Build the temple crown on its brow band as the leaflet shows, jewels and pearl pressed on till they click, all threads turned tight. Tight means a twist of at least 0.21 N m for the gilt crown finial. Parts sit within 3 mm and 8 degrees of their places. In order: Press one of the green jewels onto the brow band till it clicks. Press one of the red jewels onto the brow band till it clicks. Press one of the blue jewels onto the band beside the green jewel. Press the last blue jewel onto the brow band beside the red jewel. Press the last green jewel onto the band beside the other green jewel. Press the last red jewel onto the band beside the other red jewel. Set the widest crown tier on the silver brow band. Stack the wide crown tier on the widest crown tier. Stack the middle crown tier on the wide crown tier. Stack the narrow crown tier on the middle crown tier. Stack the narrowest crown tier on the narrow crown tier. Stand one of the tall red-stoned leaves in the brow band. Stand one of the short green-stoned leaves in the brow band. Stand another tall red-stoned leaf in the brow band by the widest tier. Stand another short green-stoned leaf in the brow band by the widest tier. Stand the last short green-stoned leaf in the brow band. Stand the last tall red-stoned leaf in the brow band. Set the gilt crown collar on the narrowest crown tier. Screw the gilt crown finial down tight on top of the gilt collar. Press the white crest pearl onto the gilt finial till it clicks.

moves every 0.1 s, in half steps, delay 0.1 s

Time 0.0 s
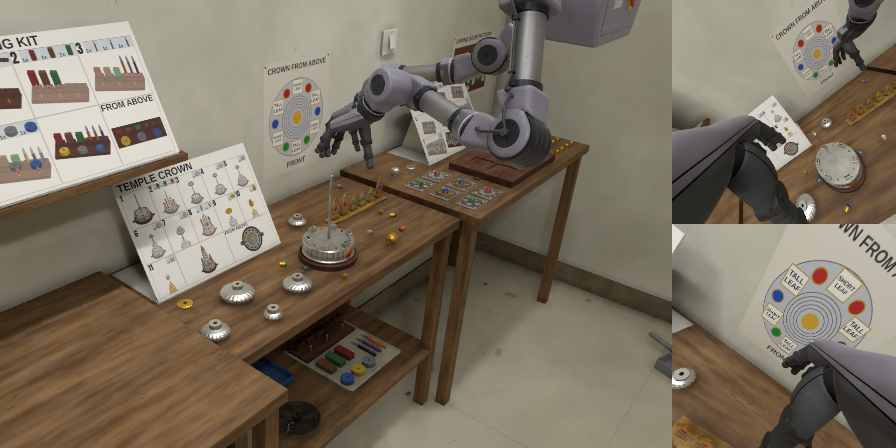C527 R512662715500600500422500563096t515488623i526605624m505606625r484606622l460602603e607586685 L514633609500600500578500437096t515512623i526395624m505394625r484394622l460398603e589592535

hold
R499498514
R497494537
R518496556502504498500
R554500559503510495500
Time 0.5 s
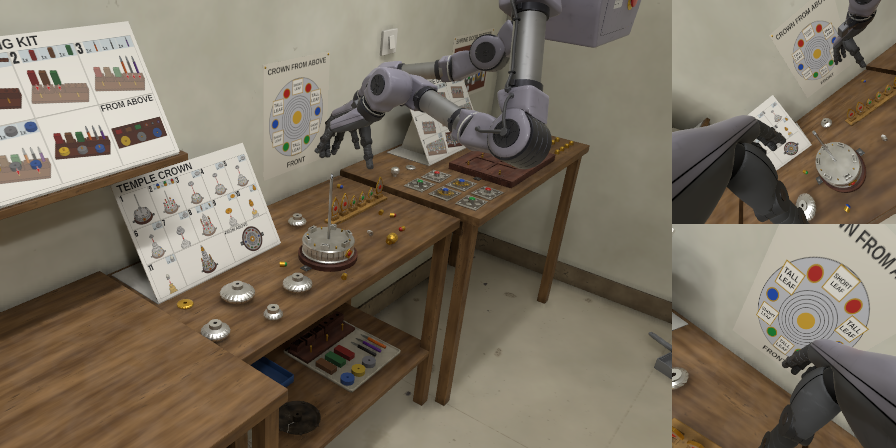C527 R511661720500600500422500563096t515488623i526605624m505606625r484606622l460602603e606585688 L514633609500600500578500437096t515512623i526395624m505394625r484394622l460398603e589592535

R592504556505516495500
R606498546506516497500
R613490540509516496500
R614486532509514496500
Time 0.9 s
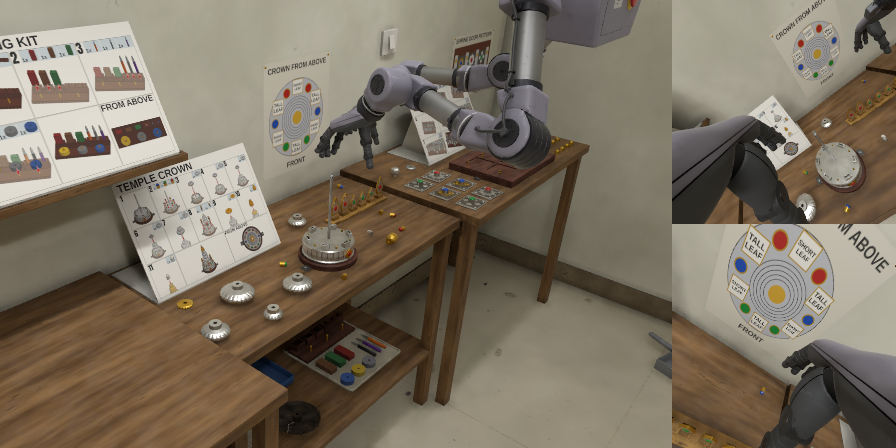C527 R530661731503600504430500571096t515488623i526605624m505606625r484606622l460602603e620595685 L514633609500600500578500437096t515512623i526395624m505394625r484394622l460398603e589592535

R613480526510514498500
R617478517512512498500
R618474509512512498500
R618472499512510498500
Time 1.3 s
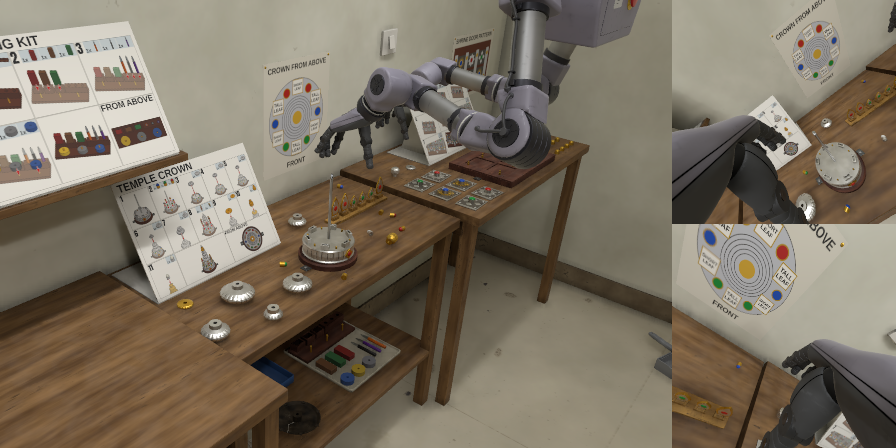C527 R555656736505599511437494577096t515488623i526605624m505606625r484606622l460602603e640605678 L514633609500600500578500437096t515512623i526395624m505394625r484394622l460398603e589592535

R615468493512508498500
R615466485511508496500
R613466482511508496500
R614464477514508497500
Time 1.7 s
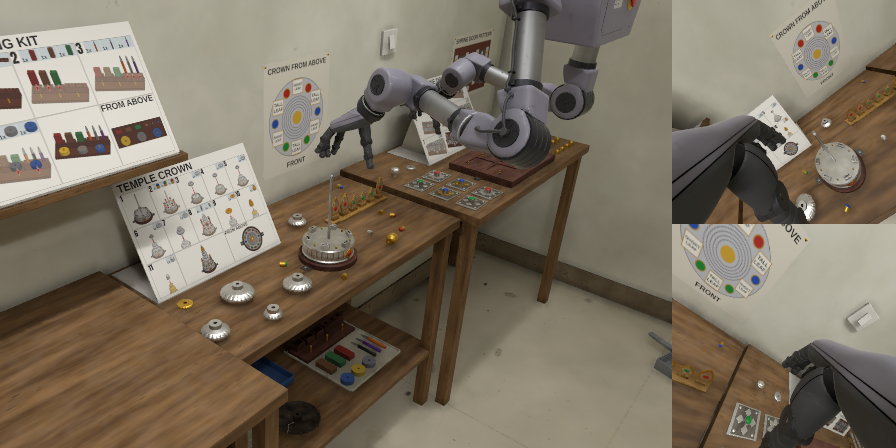C527 R579650735507598519441488580096t515488623i526605624m505606625r484606622l460602603e661609669 L514633609500600500578500437096t515512623i526395624m505394625r484394622l460398603e589592535

R614464477514508497500 L511494502500500502500
R614464477514506497500 L527482505499502504500
R612462478515506495500 L555482510497504507500
R606462477515506493500 L582494514497506509500
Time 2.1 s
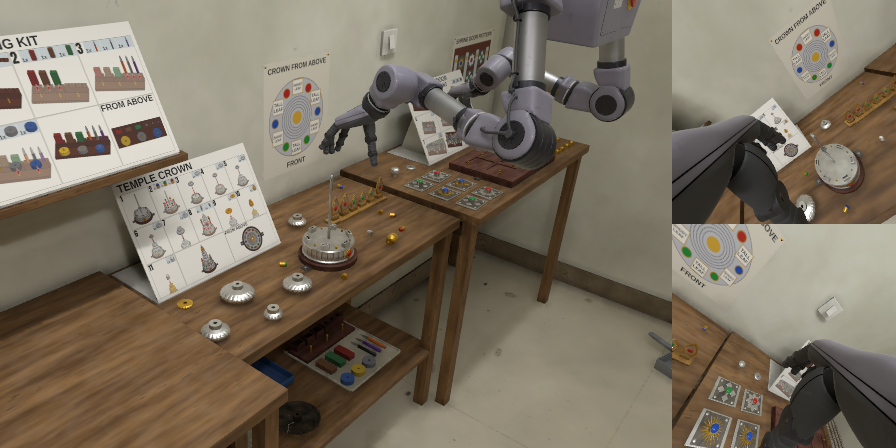C527 R603642730509595528445481581096t515488623i526605624m505606625r484606622l460602603e684606662 L518631610498600500577501436096t515512623i526395624m505394625r484394622l460398603e592593536

R591470477513506494500 L584508513497504509500
R572482481509506496500 L567520510497504507500
R543492488508504497500 L538518507499504506500
R517498495
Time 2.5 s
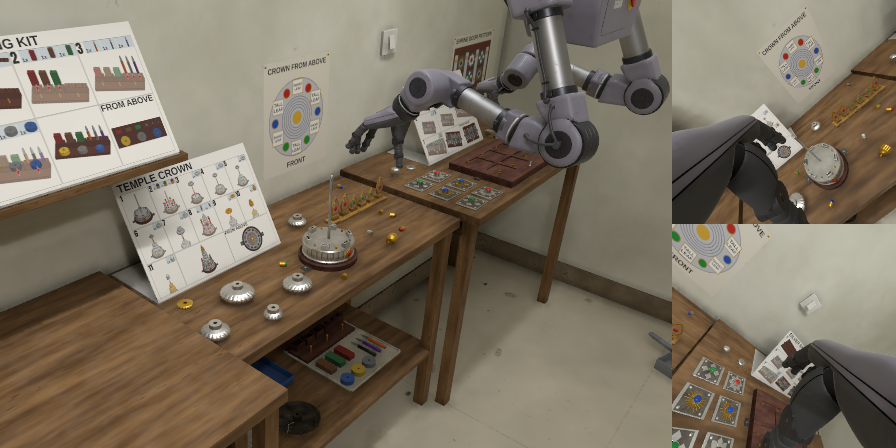C527 R620636726513592536447476582096t515488623i526605624m505606625r484606622l460602603e702598656 L533633612492600498575505434096t515512623i526395624m505394625r484394622l460398603e618598550

L502502500500500500500
hold
hold
hold
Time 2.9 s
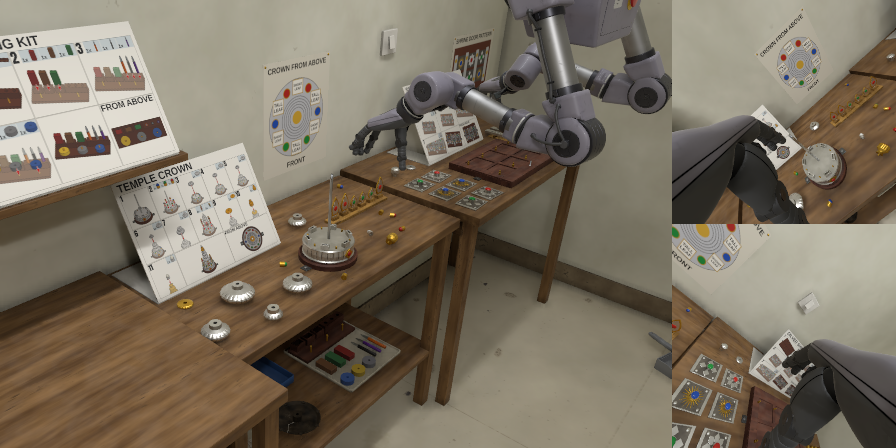C527 R621636726514592537447475581096t515488623i526605624m505606625r484606622l460602603e704597654 L534634613492600498574505433096t515512623i526395624m505394625r484394622l460398603e622597553

R500502500
R500508500e502508502 L500508502e501510504
R500520500e502520502 L500520500e501522504
R500534500e502534502 L500534500e500536502
R500546500e500540500 L500544500e500542500
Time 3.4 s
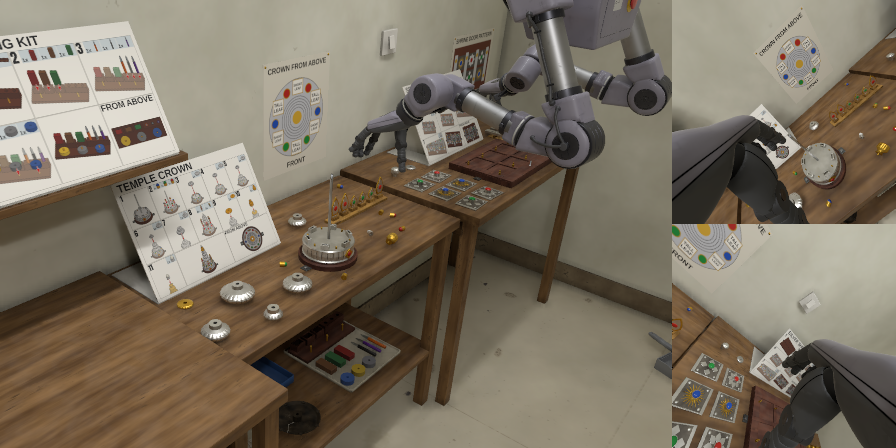C527 R621638726514592537447475581096t515488623i526605624m505606625r484606622l460602603e704599654 L534636613492600498574505433096t515512623i526395624m505394625r484394622l460398603e622599553

R500554500e500542498 L500554500e502542502
R500550500e500542498 L500552500e500542500
R500544500e500542500 L500546500e500542500
R500542500e502542500 L500542500e500542500
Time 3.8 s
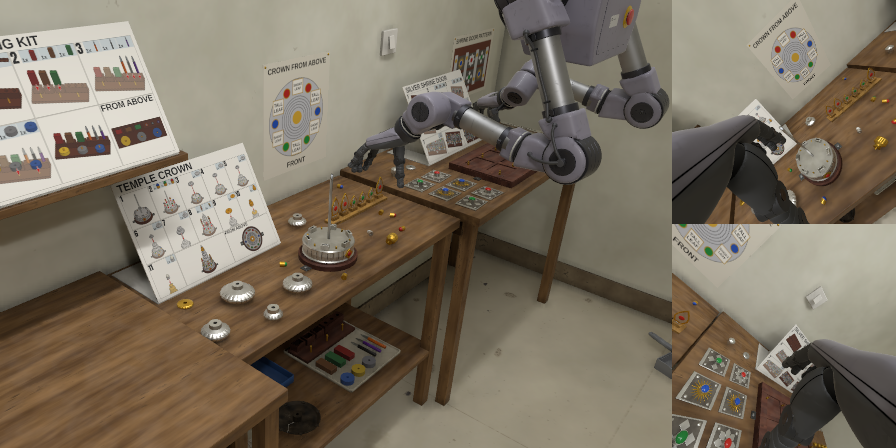C527 R621648726514592537447475581096t515488623i526605624m505606625r484606622l460602603e704608654 L534646613492600498574505433096t515512623i526395624m505394625r484394622l460398603e623608553

R500542500e502542500 L500540500e500542500
R500542500e500542500 L500542500e500544500
R500540500e500542502 L500540500e500544500
R500542500e500542502 L500542500e500542500
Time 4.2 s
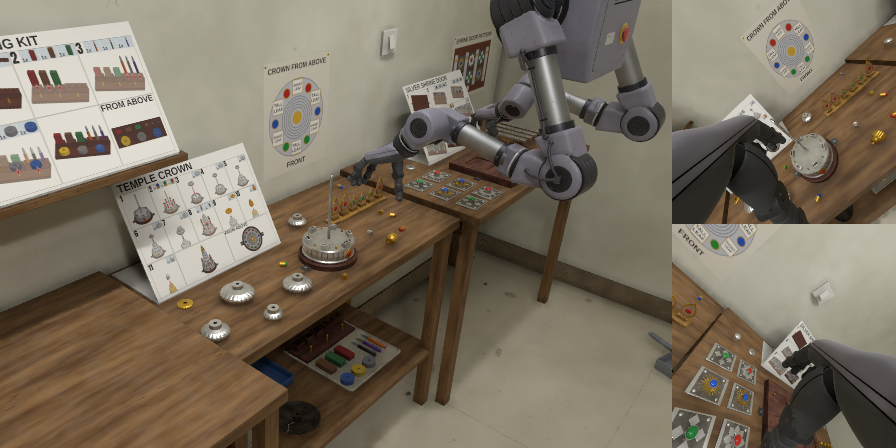C527 R621657726514592537447475581096t515488623i526605624m505606625r484606622l460602603e704617654 L534655613492600499574505433096t515512623i526395624m505394625r484394622l460398603e623617553

R500542500e500542500 L500542500e500542500
R500540500e500542500 L500540500e500542500
R500540500e500542502 L500540500e500542500
R500534500e503542504 L500534500e498542500
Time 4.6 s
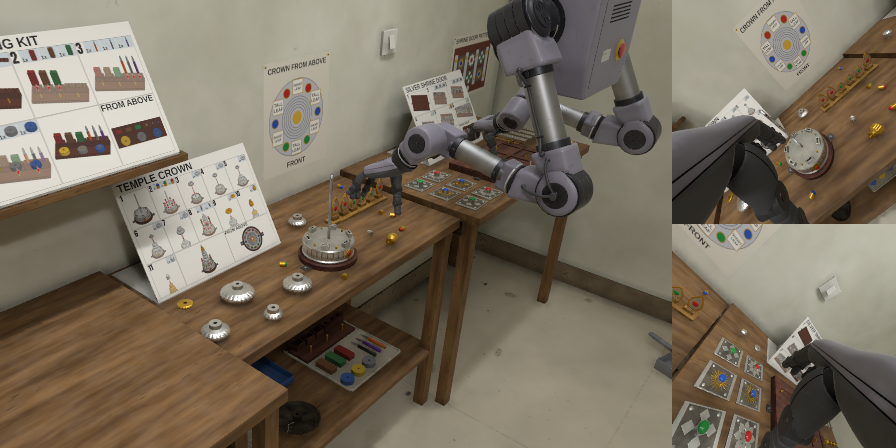C527 R621666726514592537447475581096t515488623i526605624m505606625r484606622l460602603e704626654 L534664613492600499574505433096t515512623i526395624m505394625r484394622l460398603e623626553

R500522500e503536504 L500524500e498538500
hold
R500502500
hold
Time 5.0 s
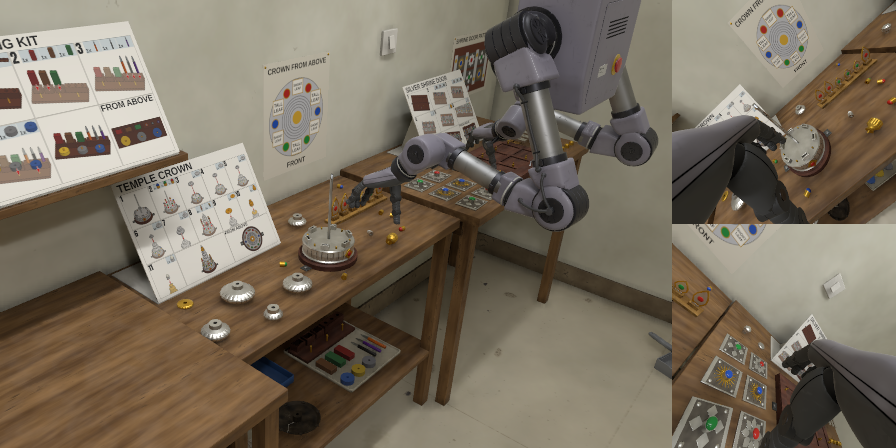C527 R621671726514592537447475581096t515488623i526605624m505606625r484606622l460602603e704633655 L534669613492600498574505433096t515512623i526395624m505394625r484394622l460398603e622633553

hold
hold
hold
Lm500508500r500502500
Lm500530494r502525500l502510504
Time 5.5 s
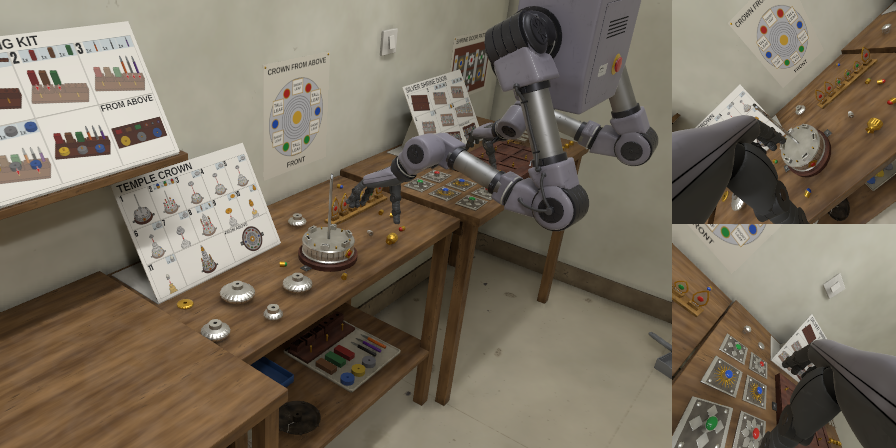C527 R621671726514592537447475581096t515488623i526605624m505606625r484606622l460602603e704632655 L534669613492600499574505433096t515512623i526395624m505394625r484394622l460398603e622633553

Lm500553474r505555484l508539504
Li500501500m500552453r504559458l512561482
Lm500531457r502539446l510551455
Lr500512464l504524457
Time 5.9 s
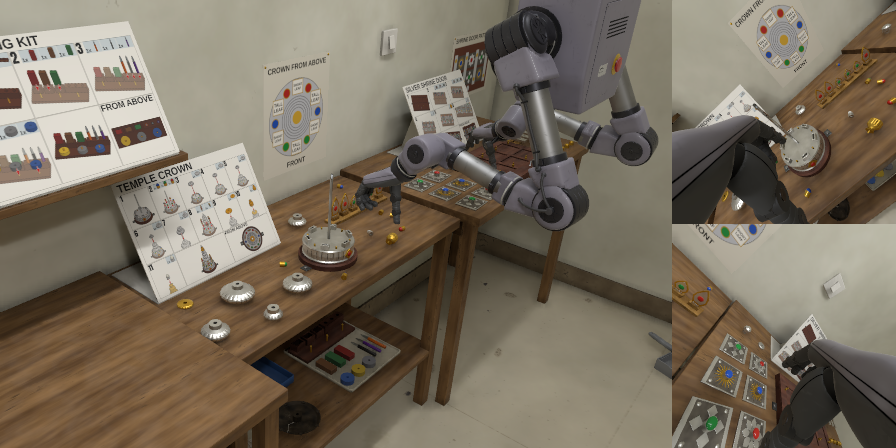C527 R621671726514592537447475581096t515488623i526605624m505606625r484606622l460602603e704632655 L534669613492600499574505433073t515512623i526396625m505453590r489455594l471451598e622633553

Lm500501492r500502484
Lr500500495l500501494
Lt500498500i499506501m500500499l500500496
L500498500t500495501i499510501
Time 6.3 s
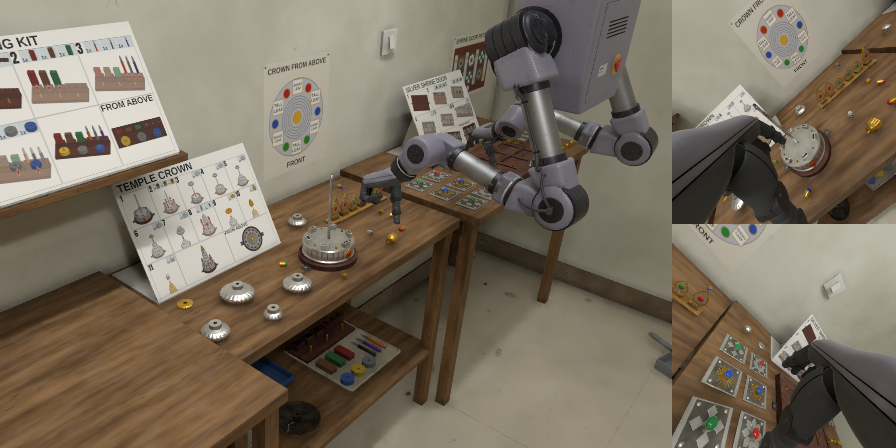C527 R621671726514592537447475581096t515488623i526605624m505606625r484606622l460602603e704632655 L534669613492600499574505433071t515512623i526396625m505456575r489460567l473463563e622633553

L500496500t500492501i499512501
Lt500490501i499511500l500500499
Lt500489500i499510500
Lt500489500i499510500
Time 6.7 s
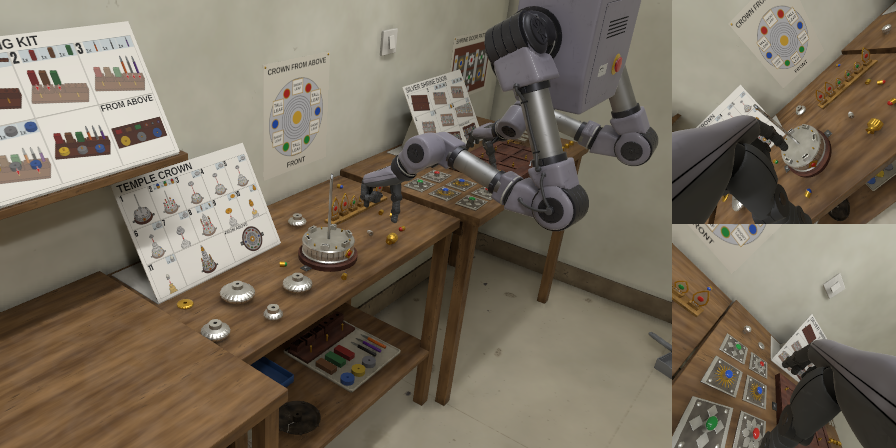C527 R621671726514592537447475581096t515488623i526605624m505606625r484606622l460602603e704632655 L534668613492600499574505433053t515502624i524410626m505457574r489460566l473462560e622633553

Lt500489500i499511500
Lt500489500i499511500
Lt500489500i499511500 B501499498
Lt500490500i500505500 B503495490
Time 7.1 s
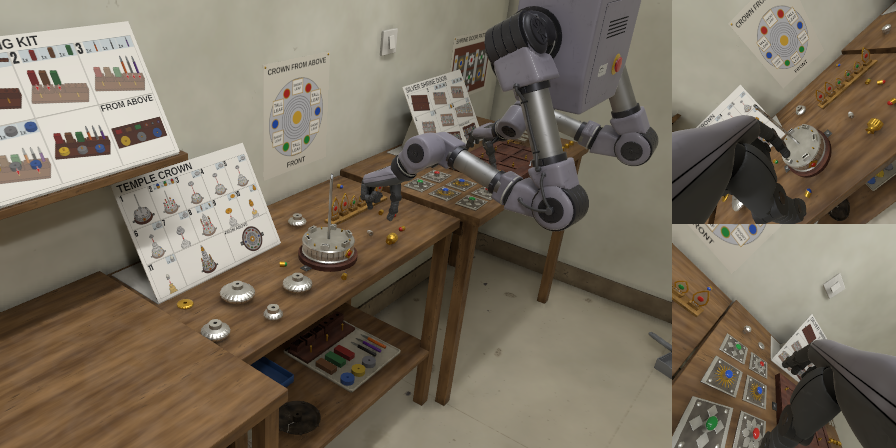C527 R621671726514592537447475581096t515488623i526605624m505606625r484606622l460602603e704632655 L534668613492600499574505433033t515489624i523424626m505457574r489460566l473462560e622633553

Lt500491500i500505500 B507490478
Lt500492500i500504500 B511483465
Lt500495499i499510498m500500499r500500499l500500499 B514477453
Lt500501500i500501500m500500499r500501500l500500499 B517473443
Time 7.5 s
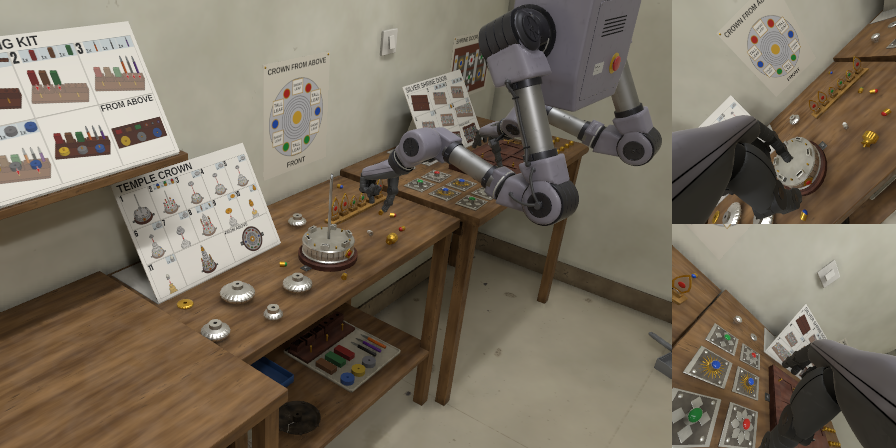C527 R630671732517592536454475585096t515488623i526605624m505606625r484606622l460602603e706632655 L534668626491600499569505428019t515478624i522431626m505457574r489460566l473462560e619633559

Lt499500500i500499500m500499500r500500501l500500501 B519469435
Lt500495499i500504499m500500501r500499500l500500501 B521465428
Lt501481495i498518494m500500498r500499498l500500498 B523462422
Lt500499501i500498501m500501500r500500499l500500499 B523462422
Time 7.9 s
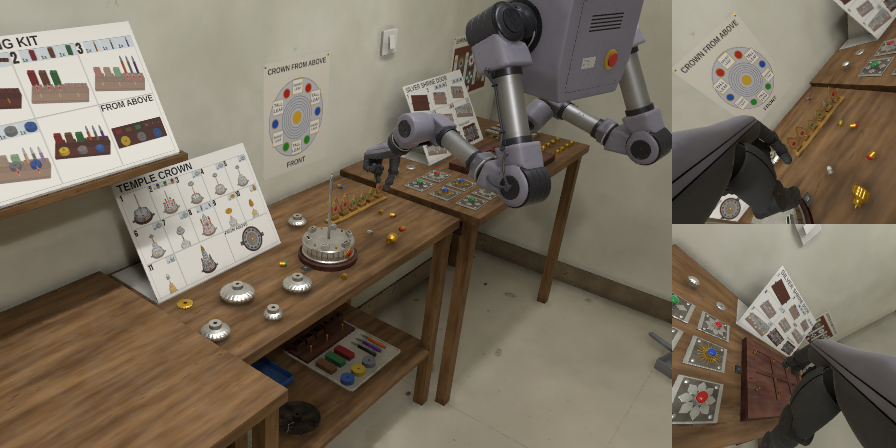C527 R655671748523592532471475593096t515488623i526605624m505606625r484606622l460602603e714632657 L540668662491600501554505416014t515475624i522436624m505456574r489460566l473462560e610633578

L499500498r500501501 B522462422
Lm500500501l500500501 B521463424
Lt500504500r500500501l500500501 B521465426
B520468434
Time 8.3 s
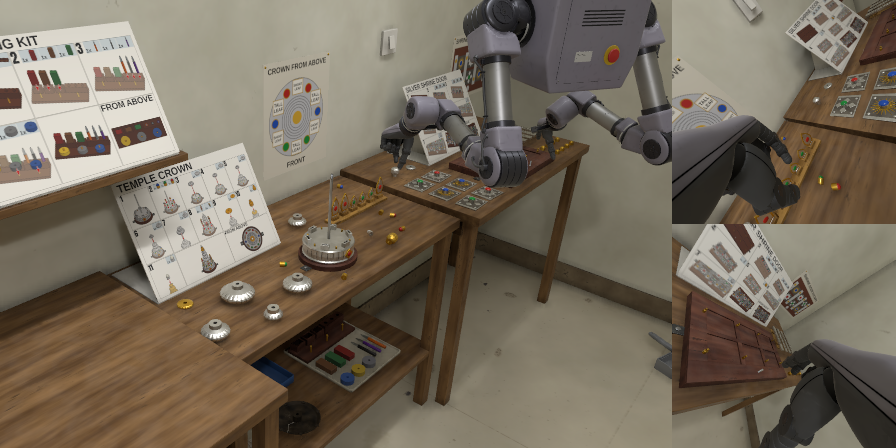C527 R686671758530592525493475597096t515488623i526605624m505606625r484606622l460602603e724632657 L555669702492600502533505406016t515475625i522432626m505457574r489460566l473462559e604633604

B517472442
B514477451
B512482461
B508488474
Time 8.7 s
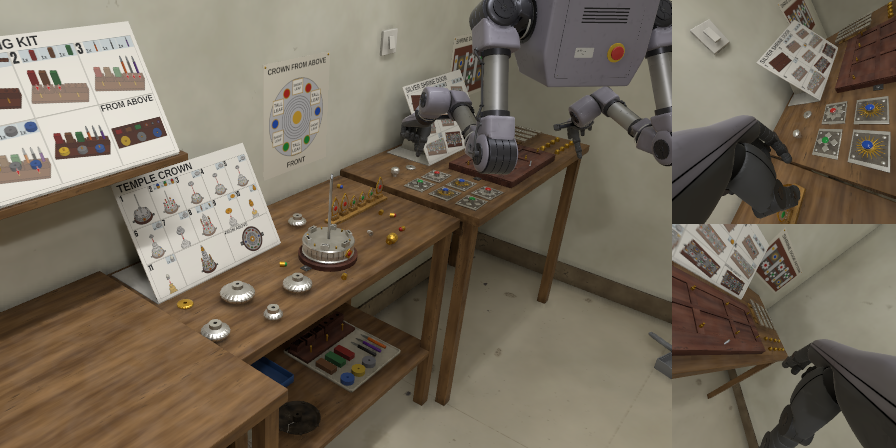C527 R710671762534592520509475596096t515488623i526605624m505606625r484606622l460602603e731632655 L571669727492600504517505402017t515476624i522431626m505457574r489460566l473462559e604633624

B504493486
hold
hold
hold
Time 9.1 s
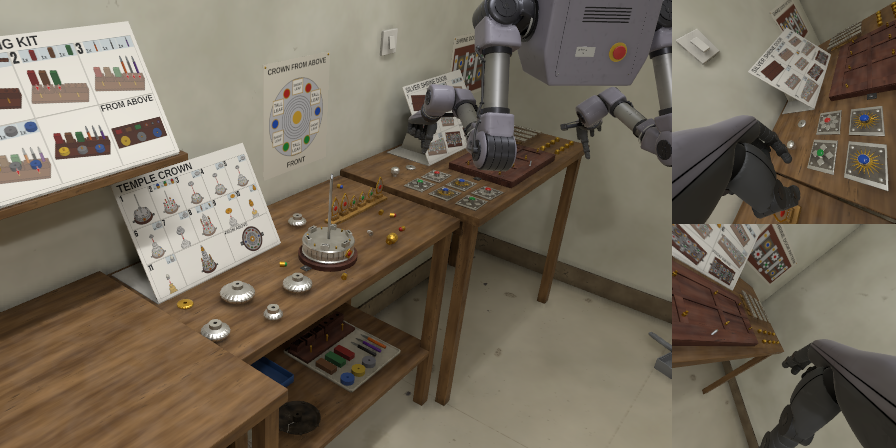C527 R715671762535592519513475596096t515488623i526605624m505606625r484606622l460602603e732632654 L575669732493600504513505401017t515476624i522431626m505457574r489460566l473462559e604633630

hold
hold
L489494504496484507500
L476492507490466515500
L465508508488456518500
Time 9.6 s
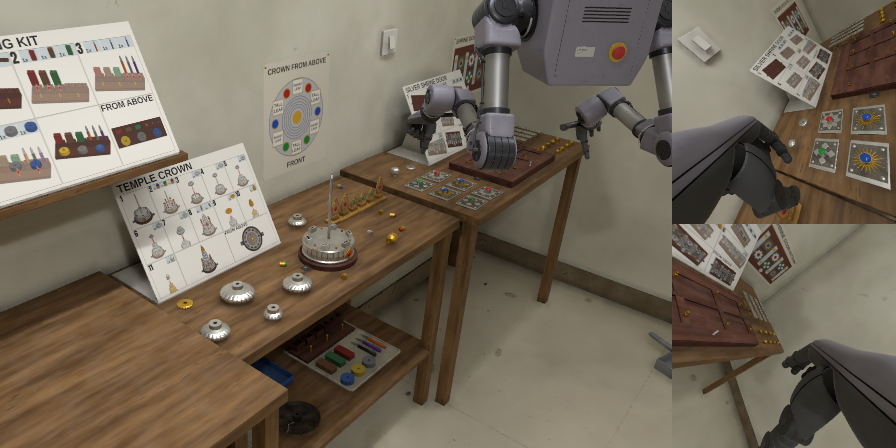C527 R715671761535592519513475596096t515488623i526605624m505606625r484606622l460602603e732632654 L574668732490599503518505402017t515476624i522431626m505457574r489460566l473462559e607634631

L451528503485452521500
L435550494483448524500
L433562487485448524500
L433570474485450524500
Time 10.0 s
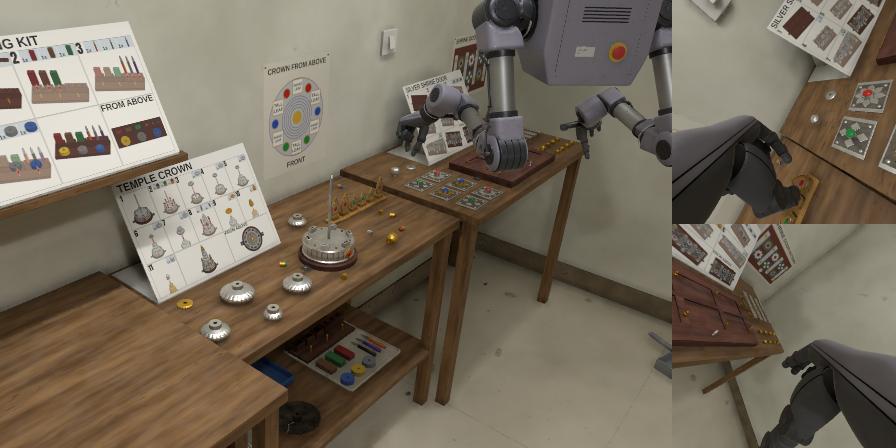C527 R715671762535592519513475596096t515488623i526605624m505606625r484606622l460602603e732632654 L564673732479597487549500413017t515476624i522431626m505457574r489460566l473462559e615638643

L438574462485450524500
L447574451484448526500
L458572445484448526500
L470566442485450524500
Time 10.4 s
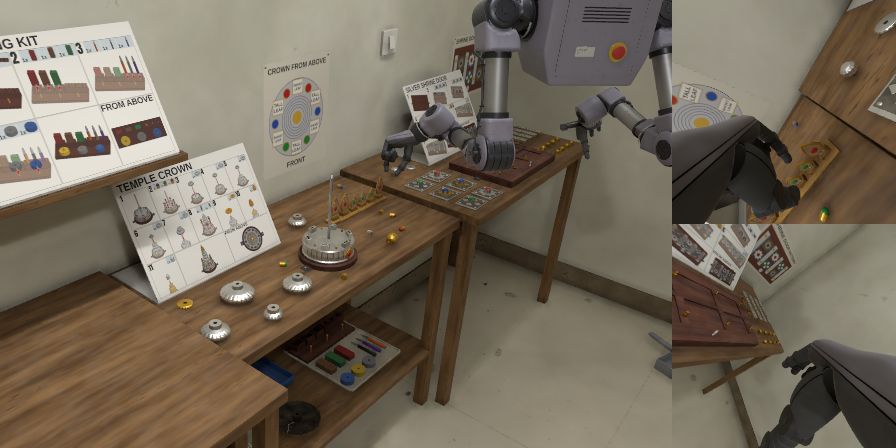C527 R715671762535592519513475596096t515488623i526605624m505606625r484606622l460602603e732632654 L551688724471590468577502437017t515476624i522431626m505457574r489460566l473462559e608640647

L479562447487452523500
L489556457486456520500
L496548471489464517500
L500526487494480511500
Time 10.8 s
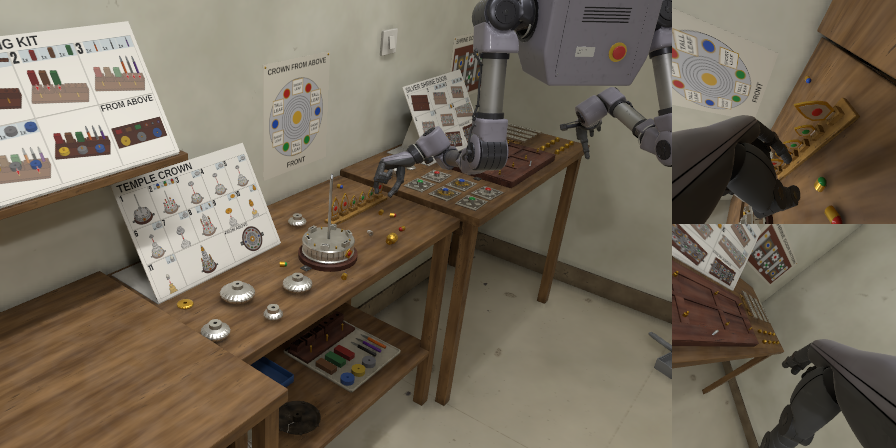C527 R715671762535592519513475596096t515488623i526605624m505606625r484606622l460602603e732632654 L546701712472581449593511466017t515476624i522431626m505457574r489460566l473462559e606642653

L499510494
hold
hold
L500514500498492499500
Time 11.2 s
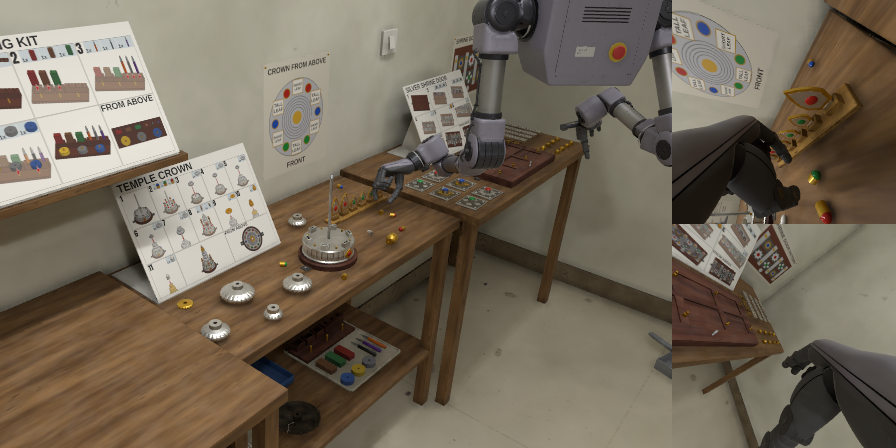C527 R715671762535592519513475596096t515488623i526605624m505606625r484606622l460602603e732632654 L546704710473579445596515474017t515476624i522431626m505457574r489460566l473462559e606643657

L498528499500484497500
L497532500501482498500
L497530500500486500500
L500526500500492500500
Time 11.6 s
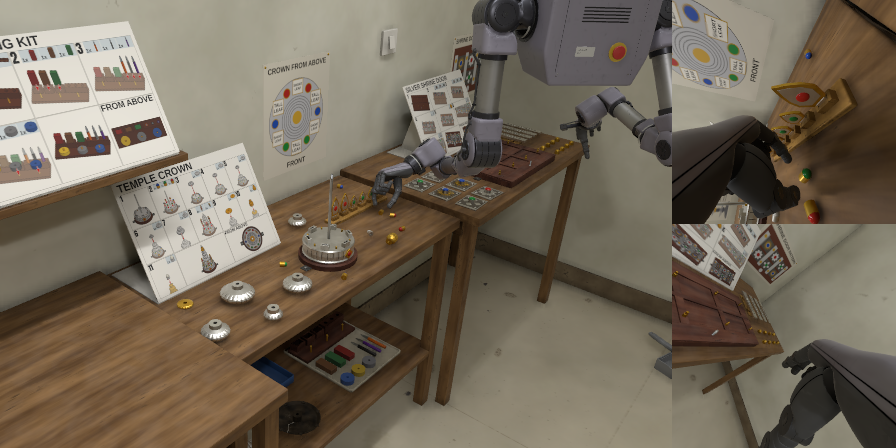C527 R715671762535592519513475596096t515488623i526605624m505606625r484606622l460602603e732632654 L546709710479579442598514483017t515476624i522431626m505457574r489460566l473462559e604643661

L500522500
L500516500
L500510500
hold
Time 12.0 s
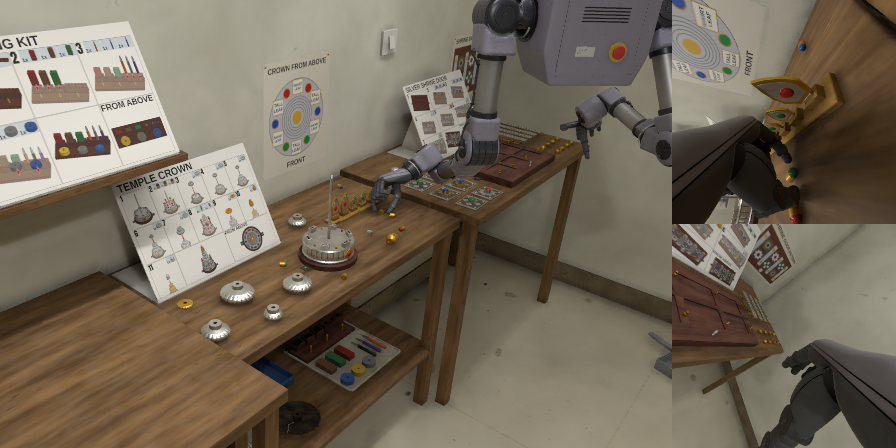C527 R715671762535592519513475596096t515488623i526605624m505606625r484606622l460602603e732632654 L546714710481579442598514486017t515476624i522431626m505457574r489460566l473462559e603644665

hold
hold
Lt502500501
Lt502499501i500503500
Lt501496501i499507500
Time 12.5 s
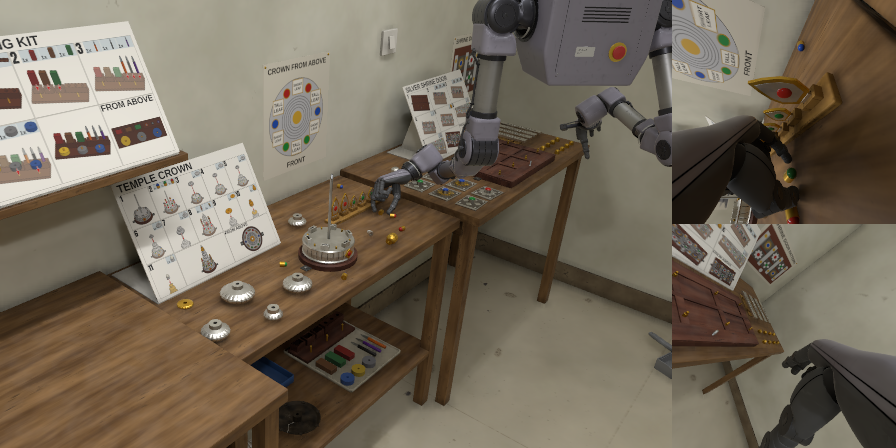C527 R715671762535592519513475596096t515488623i526605624m505606625r484606622l460602603e732632654 L546714710481579442598514486017t514476624i522431626m505457574r489460566l473462559e603644665

Lt501495500
Lt501493500i499507500
Lt501493499i499507499
Li499507500
